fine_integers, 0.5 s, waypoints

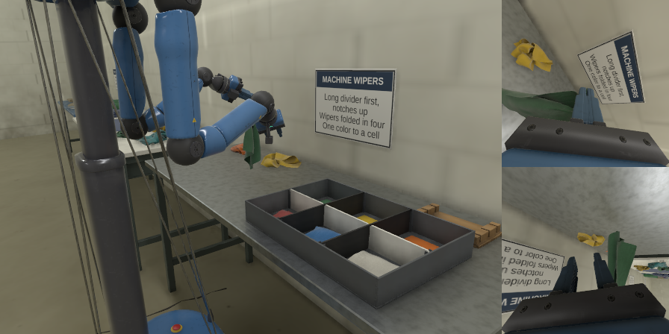R 487 -21 237, 57 54 -62, -80 54 -27, 32. L 525 184 355, 90 -10 -43, 29 -59 75, 2. Base. Camera -281 -1105 512, 50 82 -29, 85 -53 -5
48679,-2148,23702,-11777,19113,2218,3210,52549,18380,35500,20527,9593,12304,195,0,0,0

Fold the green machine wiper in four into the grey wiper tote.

47124,-2917,20075,-10065,19131,5604,3210,52388,17667,36739,21229,8291,12893,0,-2,-9,-1
